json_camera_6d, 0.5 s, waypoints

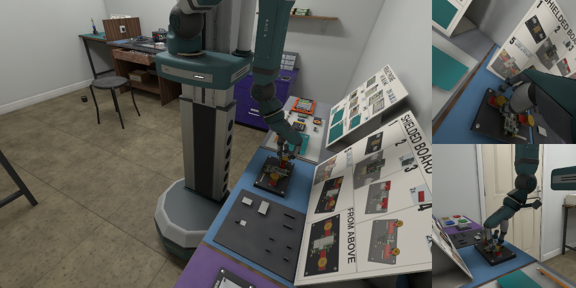R 233 45 701, -3 82 57, 77 39 -51, 0, tips 1 37 124, 28 58 125, 7 45 69. Base. Camera 483, 4 -81 -58
{"arm": {"position": [0.233, 0.045, 0.701], "rotation": [0.641, -0.423, 0.640, 0.767, 0.389, -0.511], "gripper": 0.000, "thumb": [0.001, 0.037, 0.124], "index": [0.028, 0.058, 0.125], "middle": [0.007, 0.045, 0.069]}, "base": [0.000, 0.000, 0.000]}

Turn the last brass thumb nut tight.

{"arm": {"position": [0.233, 0.045, 0.701], "rotation": [0.640, -0.424, 0.640, 0.767, 0.388, -0.510], "gripper": 0.000, "thumb": [0.015, 0.041, 0.122], "index": [0.019, 0.054, 0.123], "middle": [0.007, 0.045, 0.069]}, "base": [0.000, 0.000, 0.000]}
